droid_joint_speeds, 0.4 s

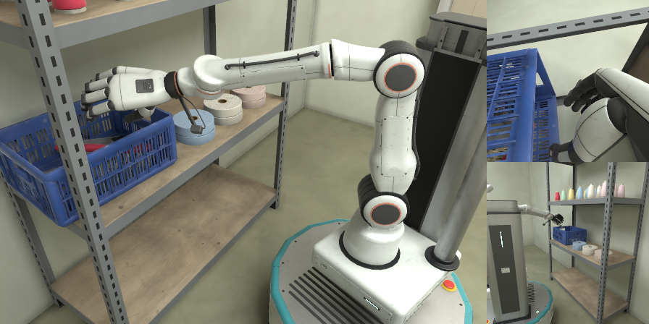R joints 49 1 101 -117 -7 74, 538 -535 826, 19 -76 -62, 92 -8 38, 80, tips 21 16 176, 30 117 178, 6 117 178, -18 118 173, -39 121 155. Torso joints 60. Camera 852 365 1294, -54 -63 -56, -77 64 2

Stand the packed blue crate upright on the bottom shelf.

[-0.32, -0.14, 0.25, -0.04, 0.98, -0.03, 0.42, 0.000, 0.000, 0.000, 0.000, 0.000, 0.000, 0.000, 0.000, 0.000, 0.000, 0.000, 0.000, 0.000, 0.000, 0.000, 0.000]
